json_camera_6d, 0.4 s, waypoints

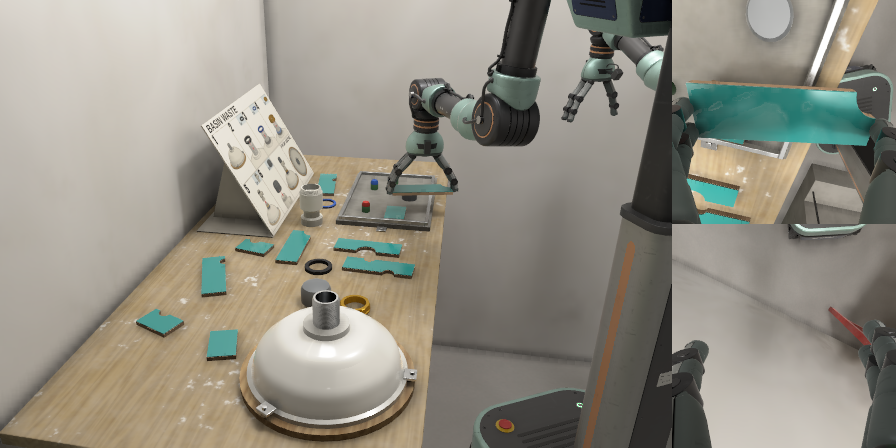R 684 -297 1621, 1 90 43, -95 15 -28, 126, tips 0 -75 146, 12 74 147, -12 74 147. L 212 -89 1495, 0 90 43, 100 -2 4, 126, tips 0 81 142, 12 -80 143, -12 -80 143. Base. Camera 643, -1 -90 -43
{"right": {"position": [0.684, -0.297, 1.621], "rotation": [0.314, 0.405, -0.859, -0.949, 0.147, -0.279], "gripper": 0.126, "thumb": [0.000, -0.075, 0.146], "index": [0.012, 0.074, 0.147], "middle": [-0.012, 0.074, 0.147]}, "left": {"position": [0.212, -0.089, 1.495], "rotation": [-0.039, -0.427, 0.903, 0.999, -0.015, 0.036], "gripper": 0.126, "thumb": [0.000, 0.081, 0.142], "index": [0.012, -0.080, 0.143], "middle": [-0.012, -0.080, 0.143]}, "base": [0.000, 0.000, 0.000]}

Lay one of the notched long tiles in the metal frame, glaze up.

{"right": {"position": [0.683, -0.297, 1.620], "rotation": [0.314, 0.407, -0.858, -0.949, 0.146, -0.278], "gripper": 0.126, "thumb": [0.000, -0.075, 0.146], "index": [0.012, 0.074, 0.147], "middle": [-0.012, 0.074, 0.147]}, "left": {"position": [0.211, -0.086, 1.496], "rotation": [-0.558, -0.348, 0.753, 0.830, -0.225, 0.511], "gripper": 0.126, "thumb": [0.000, 0.068, 0.147], "index": [0.012, -0.071, 0.146], "middle": [-0.012, -0.068, 0.148]}, "base": [-0.001, 0.001, 0.000]}
